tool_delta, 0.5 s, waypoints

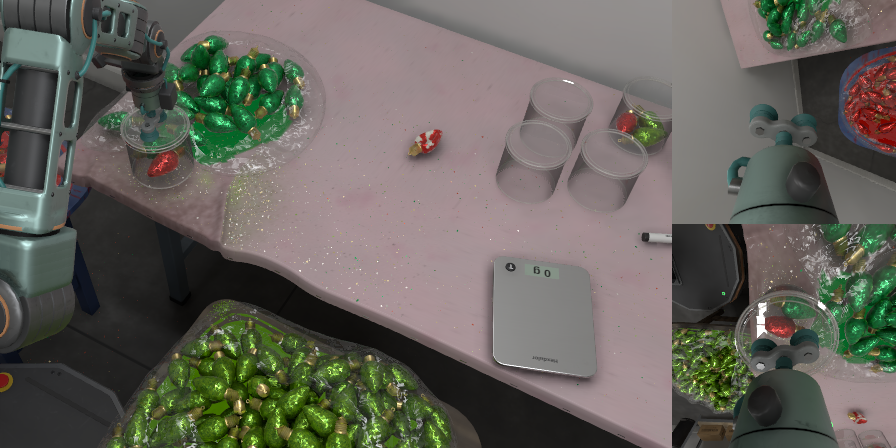R -276 1004 1009, 0 100 0, 16 0 99, 0. L -503 787 1145, 38 76 52, -67 62 -41, 40. Camera 1134, 4 78 62, 100 -5 0

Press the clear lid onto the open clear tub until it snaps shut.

R500500521 L500500500
